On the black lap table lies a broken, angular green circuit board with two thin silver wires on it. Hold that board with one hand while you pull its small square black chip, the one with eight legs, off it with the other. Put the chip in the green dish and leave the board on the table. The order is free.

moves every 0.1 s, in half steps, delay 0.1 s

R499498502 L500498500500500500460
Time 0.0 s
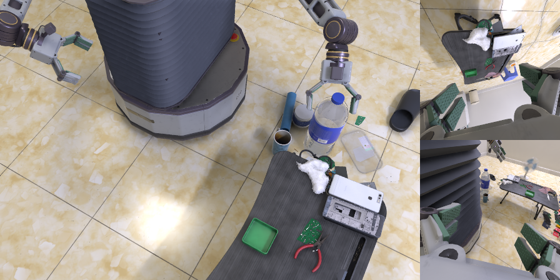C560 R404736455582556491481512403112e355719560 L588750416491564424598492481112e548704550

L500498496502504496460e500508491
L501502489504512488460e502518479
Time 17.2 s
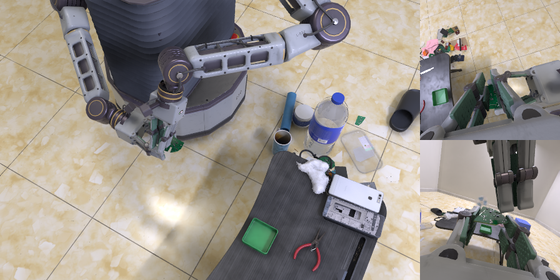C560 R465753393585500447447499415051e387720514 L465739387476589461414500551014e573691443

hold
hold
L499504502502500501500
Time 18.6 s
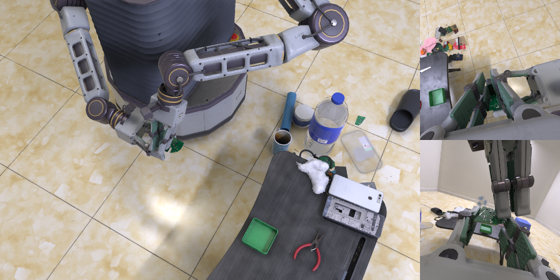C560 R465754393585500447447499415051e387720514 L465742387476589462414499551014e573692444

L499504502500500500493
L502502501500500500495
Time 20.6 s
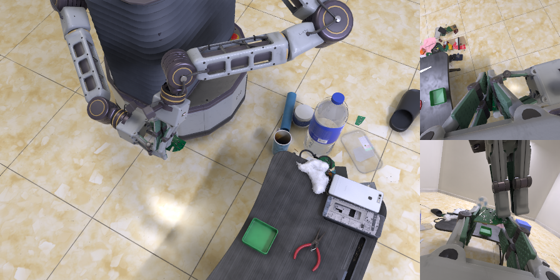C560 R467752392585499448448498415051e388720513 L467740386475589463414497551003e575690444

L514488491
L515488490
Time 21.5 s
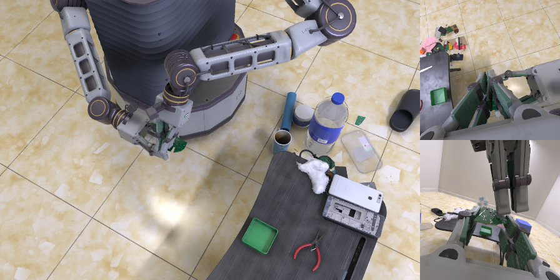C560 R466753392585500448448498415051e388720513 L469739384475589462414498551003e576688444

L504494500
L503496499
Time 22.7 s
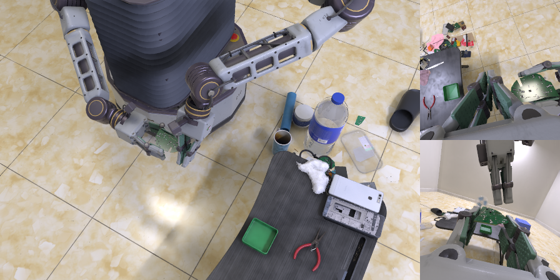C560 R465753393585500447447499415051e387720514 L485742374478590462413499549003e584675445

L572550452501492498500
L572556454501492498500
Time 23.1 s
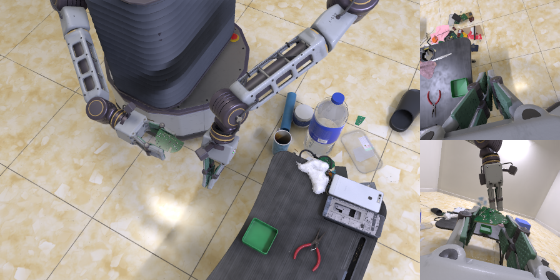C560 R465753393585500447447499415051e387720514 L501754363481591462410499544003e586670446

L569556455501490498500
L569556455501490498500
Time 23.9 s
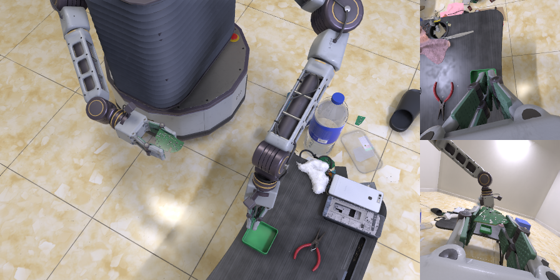C560 R465753393585500447447499415051e387720514 L531781344487592463405500532003e580685447

L524544485
L510534494498498499500
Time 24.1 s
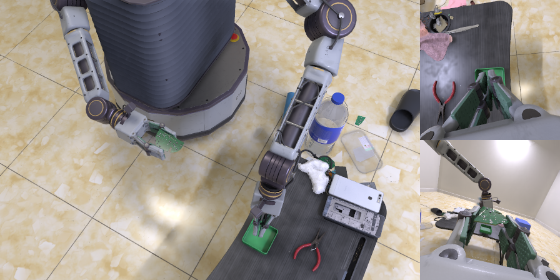C560 R465754393585500447447499415051e387720514 L535787341488592463405500530003e577690447

L503516499
hold
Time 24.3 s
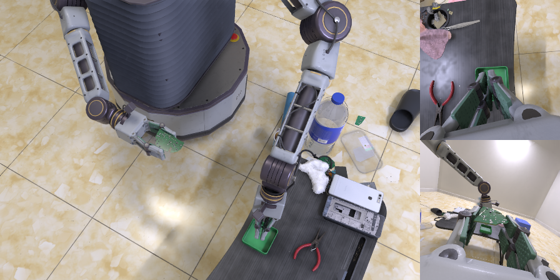C560 R465754393585500447447499415051e387720514 L536790340488592463404500530003e575693447

hold
hold
L498510499
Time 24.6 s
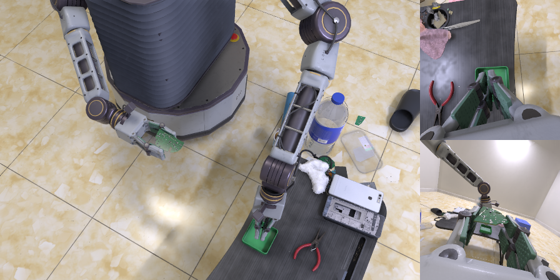C560 R465753393585500447447499415051e387720514 L536790340489592463404500530003e574693447

L497526496
L497534496
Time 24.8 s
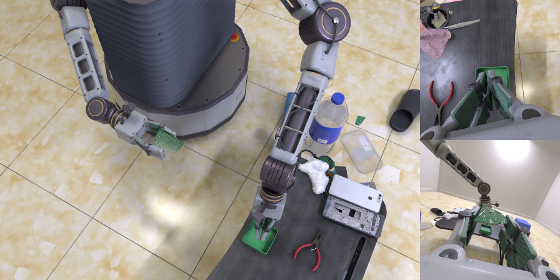C560 R465753393585500447447499415051e387720514 L536791340489592463404500530003e574694447

L499530497
L498522499
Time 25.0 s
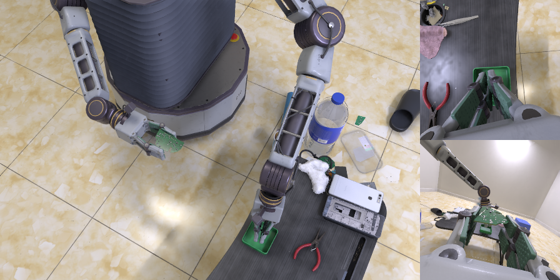C560 R465754393585500447447499415051e387720514 L535796339488592463405500530003e571697446

L498514499500500500510
L500504500
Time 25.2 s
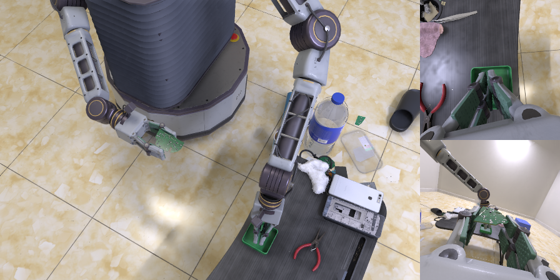C560 R465753393585500447447499415051e387720514 L535799339488592463405500530003e569699446

hold
hold
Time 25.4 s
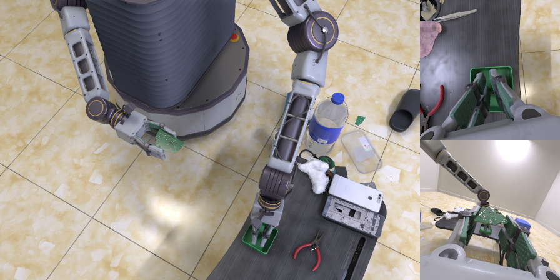C560 R465753393585500447447499415051e387720514 L535800339488592463404500530016e568699446

hold
hold
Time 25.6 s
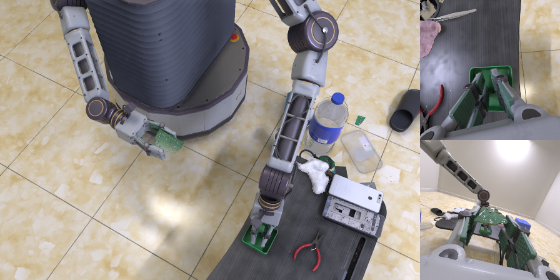C560 R465753393585500447447499415051e387720514 L535800339488592463404500530016e568699446

hold
hold
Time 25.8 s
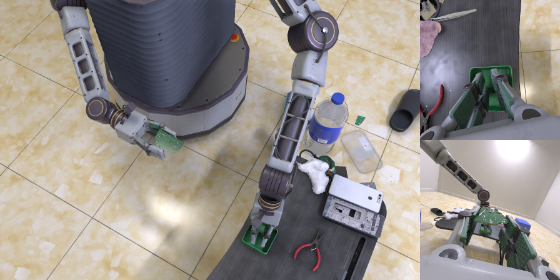C560 R465754393585500447447499415051e387720514 L535800339488592463404500530016e568699446

L499474502
L498450504498500499540
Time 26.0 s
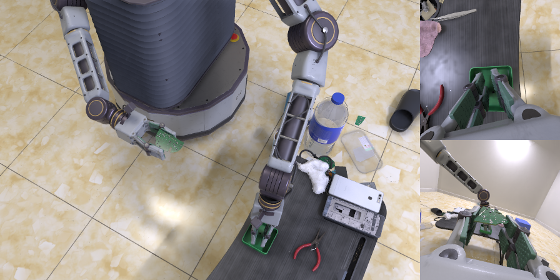C560 R465754393585500447447499415051e387720514 L535800339488592463404500530016e568699446

L491428509500500500540
L482418518502500501540
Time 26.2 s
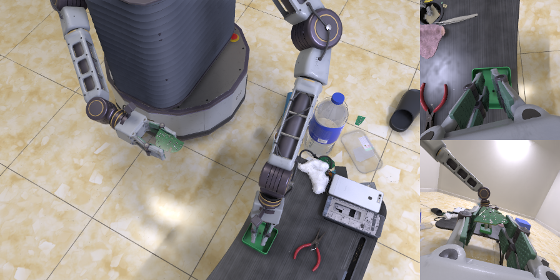C560 R465754393585500447447499415051e387720514 L535795339489592462404500530017e571697446

L468412526500500500540
L458416537501502498540e537444499
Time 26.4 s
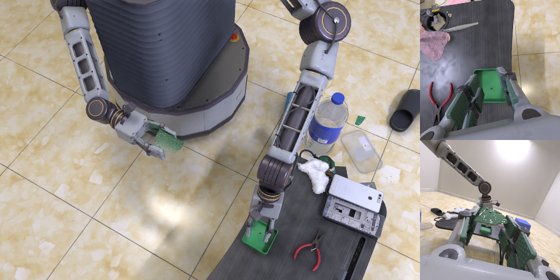C560 R465753393585500447447499415051e387720514 L533787341489592463404500530048e576691447

L450422544503502499531
L446428546502502501500
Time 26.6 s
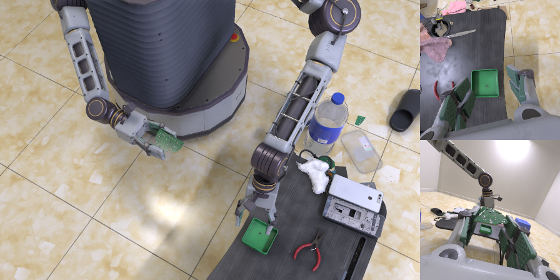C560 R465753393585500447447499415051e387720514 L529778345489592463405501530082e580685447

L443432549502502501500
L443430549503504499500
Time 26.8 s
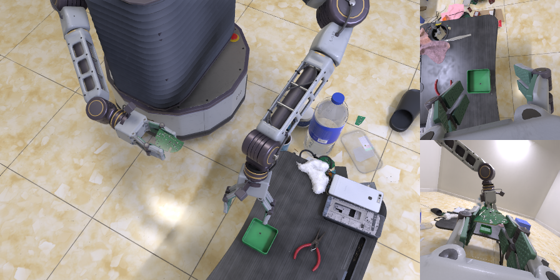C560 R465754393585500447447499415051e387720514 L523770350489592463405501531099e583679447

L443430549503504499500
L443432549
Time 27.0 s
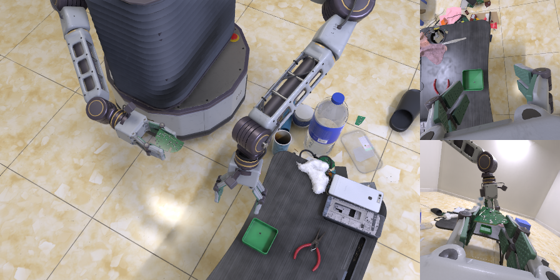C560 R465754393585500447447499415051e387720514 L516763355489592464405501532099e585674446

L444430547504504502500
L443430549
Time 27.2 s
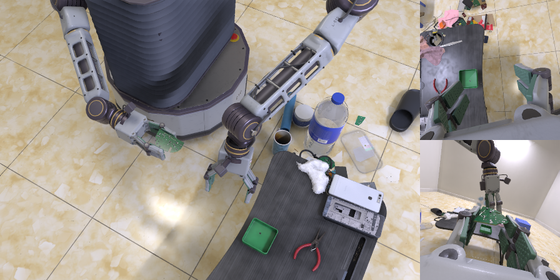C560 R465753393585500447447499415051e387720514 L510756360489593464405501533099e586670446

L440434550503504499500
L435440552503504499500
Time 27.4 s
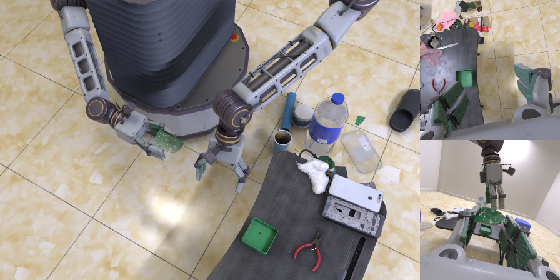C560 R465753393585500447447499415051e387720514 L504749365488593465406500534099e587666445

L430452551503504499500
L425462553502504501500
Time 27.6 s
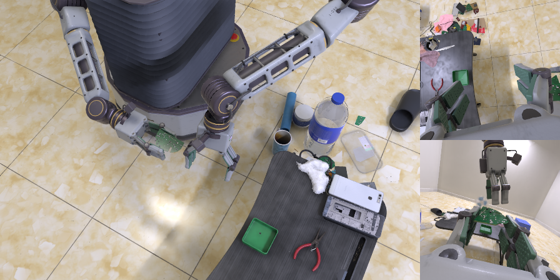C560 R465753393585500447447499415051e387720514 L497743371488593466406500535099e586667444

L422476554502504501500
L421488551
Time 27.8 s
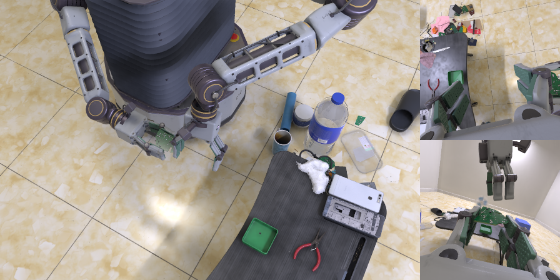C560 R465754393585500447447499415051e387720514 L489739376487594467407500536099e583673444

L427496545502502501500
L439500538
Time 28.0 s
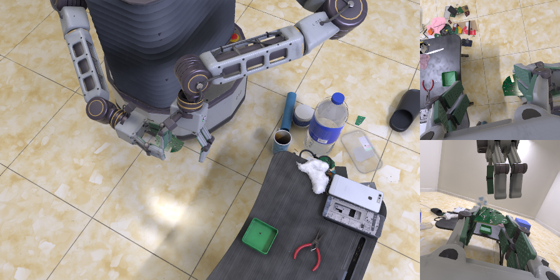C560 R465753393585500447447499415051e387720514 L480738382487594468407500537099e579682443

L453502530500502500500
L466502523
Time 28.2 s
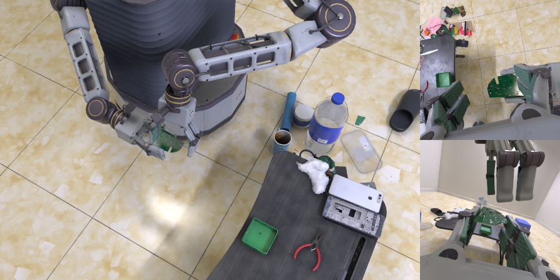C560 R465753393585500447447499415051e387720514 L473738386487594468407500538099e574688442

L482500513
hold
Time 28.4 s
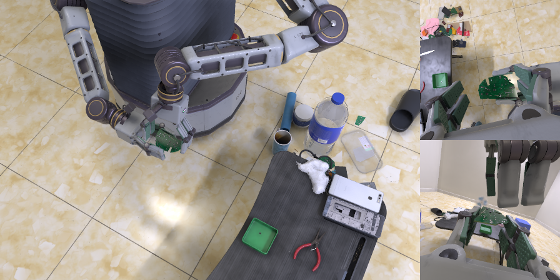C560 R465753393585500447447499415051e387720514 L469739388487594468408500538099e571692441

hold
hold
L500504500500500500497
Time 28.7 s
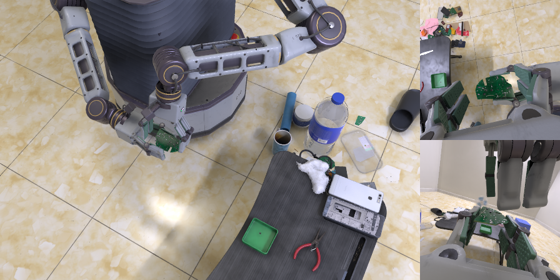C560 R465753393585500447447499415051e387720514 L469739389487594468408500538099e570692441

L501514503
L501518503
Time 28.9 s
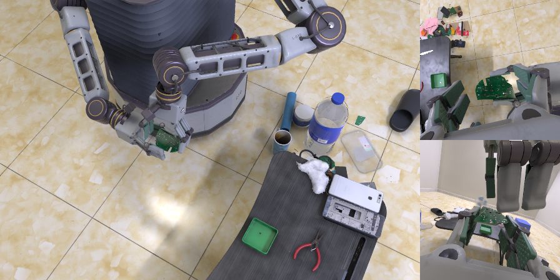C560 R465753393585500447447499415051e387720514 L469740388487594469408500538096e570692441

L501514503
L499510502500500500500
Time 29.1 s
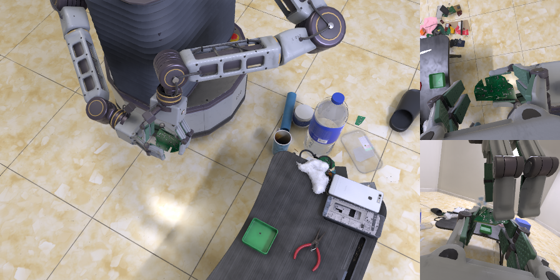C560 R465754393585500447447499415051e387720514 L469742388487594469408500538096e570693442

L499508502
hold
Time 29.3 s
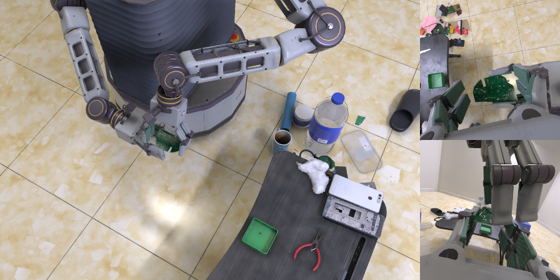C560 R465753393585500447447499415051e387720514 L469744389487594469408500538096e570693442

hold
L501496503500500500460
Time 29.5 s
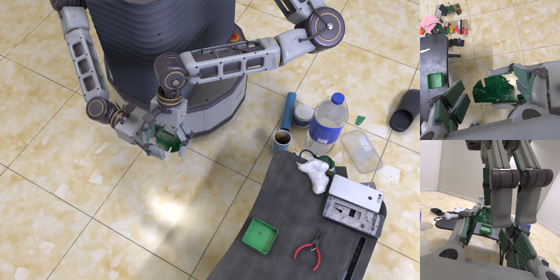C560 R465753393585500447447499415051e387720514 L469744389487594469408500538096e570694442

L501496503500500500460
L500496500500500500460
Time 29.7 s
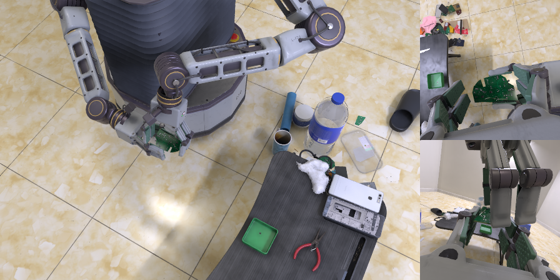C560 R465753393585500447447499415051e387720514 L469744389487594469408499538094e570693442

L500496500500500500460
L500498500500500500490
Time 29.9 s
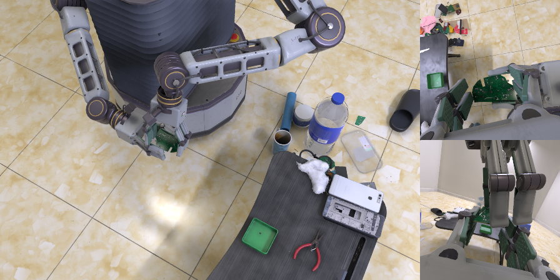C560 R465754392585500447447499415051e388720513 L469744389486594469408499538083e570693442

L500498500500500500490
L500498500498500499490
hold
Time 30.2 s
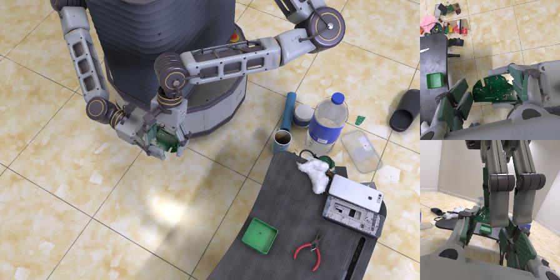C560 R465754392585500447447499415051e387720513 L469744389486594469408499539083e570693442

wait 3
R499496502500500500527
hold
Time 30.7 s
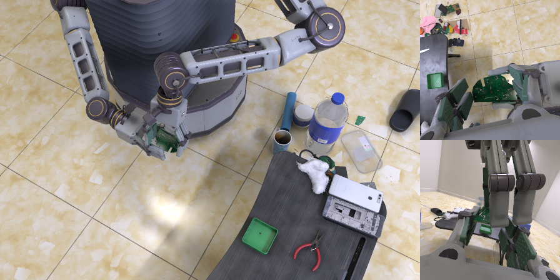C560 R465754392585500447447499415051e388720513 L469744389486594469408499539083e570693442

hold
hold
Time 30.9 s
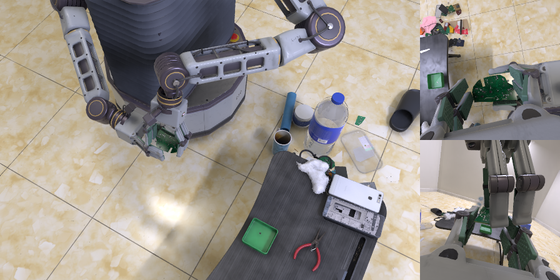C560 R465753392585500447447499415064e387720513 L469744388487594469408500538083e570693442

hold
hold
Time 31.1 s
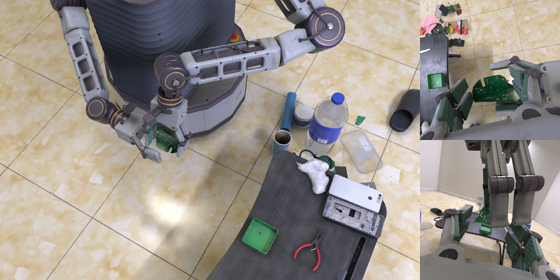C560 R465754392585500447447499415078e387720514 L469744388487594469408500538083e570693442

R488496510 L508494497
R467496524 L524494488
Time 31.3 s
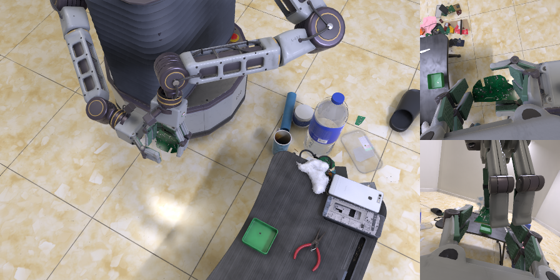C560 R465753393585500447447499415078e387720514 L469744388487594469408500538083e570693442

R442498537 L543496478
R426498547 L561500466
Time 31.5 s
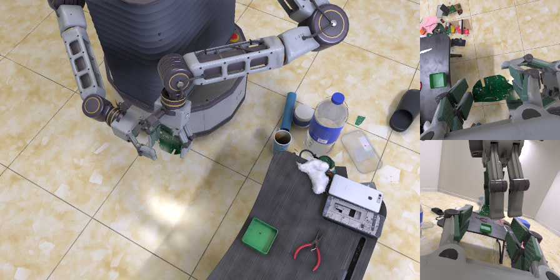C560 R461753396585500447447499415078e384721516 L472744386486594469408500539083e572691442

R424498550 L573508459500496500500
R431496545e450500544 L583516458500488500500
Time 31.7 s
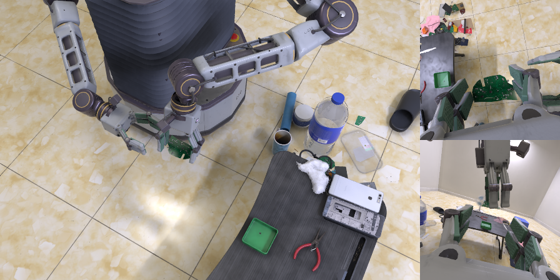C560 R452753401585500447447499415078e378722522 L480745382487594469408500538083e577686443

R443498536e460496533 L588524458500478500500
R454498528 L589530459501468498500
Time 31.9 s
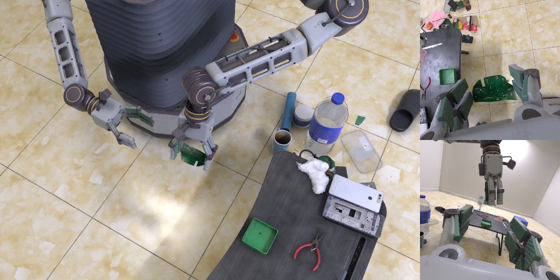C560 R445753405585500447447499415078e372722528 L489747378488594468406499533083e581679444

R472496519 L588534461501462498500
R488496510 L587536462500460500500
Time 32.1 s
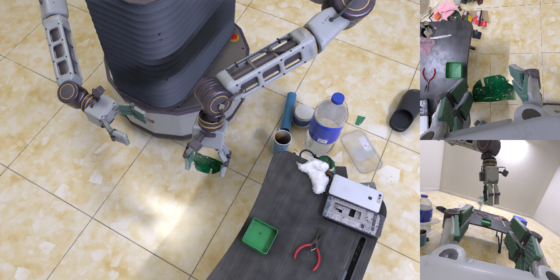C560 R440754408585500447447499415078e369722531 L499751373493594468402499520083e584675445

L589536463500460500500e509484505
L588538465501462498500
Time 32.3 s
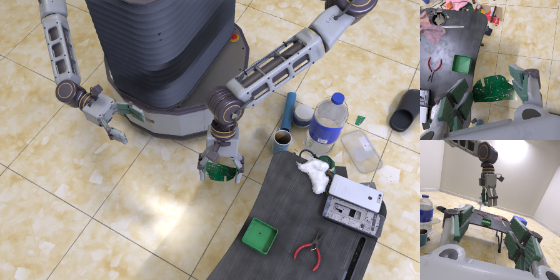C560 R440753409585500447447499415078e368722532 L508756369497594467400499505083e586672446

L587536464501462498500
L586536466500462500500
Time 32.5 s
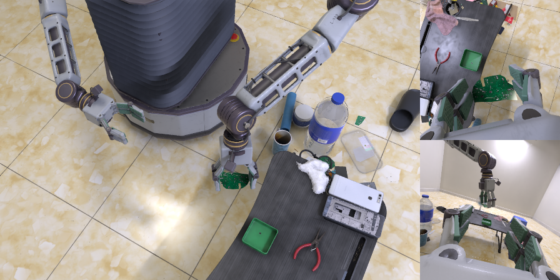C560 R440753409585500447447499415078e368722532 L518760365502595468400499491083e587671447

L587536467498462499500
L586538466498462499500
